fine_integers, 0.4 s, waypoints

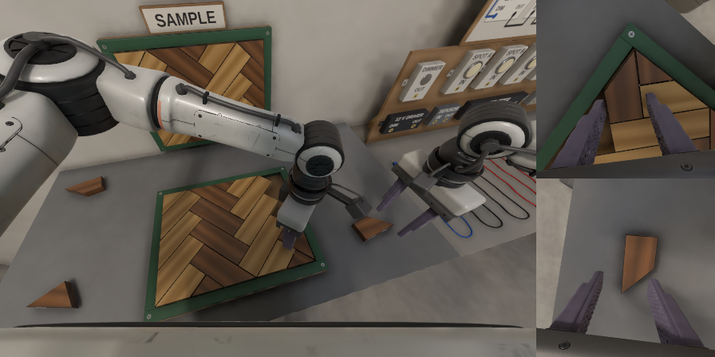R 358 -301 76, -1 0 -100, 93 37 -1, 59. L 329 -62 58, -5 3 -100, -87 50 6, 54. Base. Head 0 52. Camera 146 0 498, 62 0 -78, 0 -100 0
35757,-30095,7611,-17663,-25918,69,5899,32871,-6162,5802,15600,-26922,-761,5422,0,0,0,5,9000

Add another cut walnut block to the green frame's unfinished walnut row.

36352,-26676,5601,-16716,-26610,55,5893,35272,1971,7468,17710,-25962,6,5923,-2,9,4,-9,8991
